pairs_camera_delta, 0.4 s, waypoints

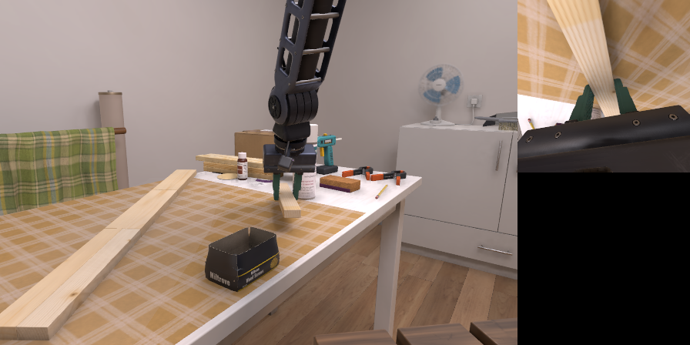R 64 50 808, -2 84 54, -100 1 -5, 34. Camera 274, 0 -98 -21

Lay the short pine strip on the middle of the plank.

position x=-79 y=-43 z=-5 rotation rx=-0.2 ry=+0.3 rz=+0.0 grip=-34
